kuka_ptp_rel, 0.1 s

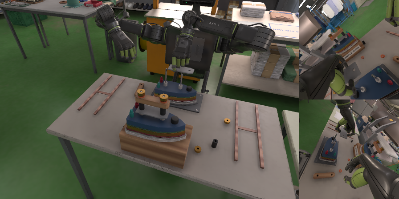R joints 129 65 -101 101 130 -79 -25, 408 -240 222, -5 2 -100, 40 91 0, 15, tips 15 32 124, 24 62 126, 6 62 125, -9 40 66, -21 39 59. L joints 118 19 -80 114 83 -99 92, 391 -3 205, 2 1 -100, -100 3 -2, 27, tips 16 -19 107, 16 -76 108, 6 -45 63, -10 -43 57, -22 -42 52. Torso joints 236. Base. Camera 1165 142 667, -72 -26 -64, -34 94 0

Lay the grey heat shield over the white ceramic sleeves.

R: PTP_REL {A1 -0.05, A2 -0.07, A3 -0.02, A4 -0.03, A5 -0.02, A6 0.05, A7 0.00}
L: PTP_REL {A1 1.62, A2 -2.21, A3 -0.58, A4 -0.38, A5 1.42, A6 0.07, A7 2.62}
L: GRIP(11.4)
